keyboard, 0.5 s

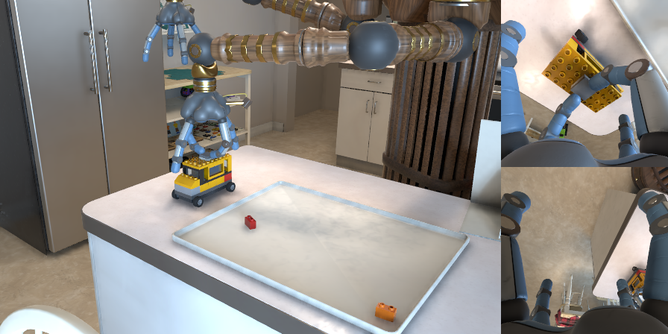R -256 207 1683, 0 100 0, 37 0 -93, 195, tips 0 -110 179, 109 0 179, 0 109 179, -109 0 179. L -114 414 1208, 1 100 0, 78 -1 -62, 25, tips 0 23 162, 115 0 177, 0 -22 162, -116 0 177. Base. Camera 1439, 0 35 94, 100 -1 0

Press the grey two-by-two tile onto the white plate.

L> r3 x15
